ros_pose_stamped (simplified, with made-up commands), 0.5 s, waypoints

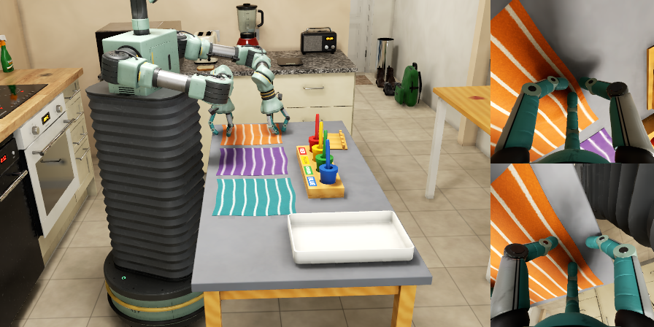R 300 125 15, 0 1 -100, -79 61 0, 50, tips 0 -34 146, 29 16 146, -28 17 146. L 514 204 15, 24 10 -97, 90 36 26, 19, tips 0 20 146, 14 -8 145, -14 -8 145. Base. Camera 1113 -1667 739, -34 85 -41, 93 36 -3
right_pose: {position: {x: 0.2997, y: 0.1246, z: 0.0152}, orientation: {x: -0.442, y: 0.897, z: 0.003, w: 0.000}}
right_gripper: {position: 0.0502}
right_thumb: {thumb_x: 0.0000, thumb_y: -0.0336, thumb_z: 0.1463}
right_index: {index_x: 0.0287, index_y: 0.0160, index_z: 0.1465}
right_middle: {middle_x: -0.0281, middle_y: 0.0169, middle_z: 0.1465}
left_pose: {position: {x: 0.5142, y: 0.2042, z: 0.0153}, orientation: {x: 0.555, y: 0.821, z: 0.110, w: 0.073}}
left_gripper: {position: 0.0192}
left_thumb: {thumb_x: 0.0000, thumb_y: 0.0201, thumb_z: 0.1461}
left_index: {index_x: 0.0143, index_y: -0.0078, index_z: 0.1447}
left_middle: {middle_x: -0.0144, middle_y: -0.0079, middle_z: 0.1446}
base: {forward: 0.0000, left: 0.0000, turn_left: 0.000}

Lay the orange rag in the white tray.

right_pose: {position: {x: 0.3008, y: 0.1247, z: 0.0130}, orientation: {x: -0.441, y: 0.898, z: 0.001, w: 0.000}}
right_gripper: {position: 0.0531}
right_thumb: {thumb_x: 0.0000, thumb_y: -0.0332, thumb_z: 0.1459}
right_index: {index_x: 0.0291, index_y: 0.0162, index_z: 0.1468}
right_middle: {middle_x: -0.0331, middle_y: 0.0169, middle_z: 0.1475}
left_pose: {position: {x: 0.5139, y: 0.2045, z: 0.0150}, orientation: {x: 0.555, y: 0.821, z: 0.109, w: 0.073}}
left_gripper: {position: 0.0367}
left_thumb: {thumb_x: 0.0000, thumb_y: 0.0223, thumb_z: 0.1468}
left_index: {index_x: 0.0241, index_y: -0.0141, index_z: 0.1484}
left_middle: {middle_x: -0.0246, middle_y: -0.0148, middle_z: 0.1486}
base: {forward: -0.0001, left: 0.0002, turn_left: 0.000}
